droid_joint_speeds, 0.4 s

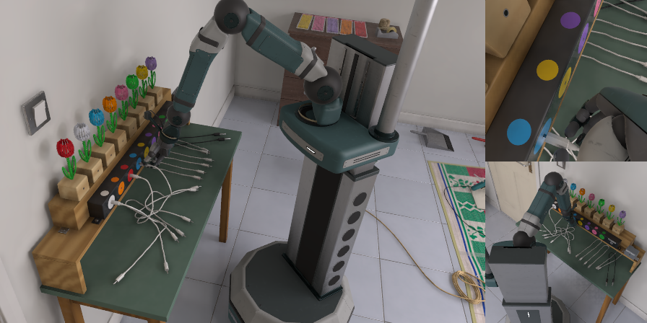R joints 30 51 110 -3 120, 547 -261 161, 76 16 -63, -48 -52 -71, 9, tips 17 30 106, 18 64 108, 6 44 74. Torso joints 730. Base. Camera 877 855 1040, -44 -68 -59, -86 50 7

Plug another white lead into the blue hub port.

[0.00, 0.01, -0.01, 0.00, 0.00, 0.99, 0.001, 0.002, 0.000, 0.002, -0.016, 0.001, 0.000, 0.000, 0.000, 0.000, 0.000, 0.000, 0.000]
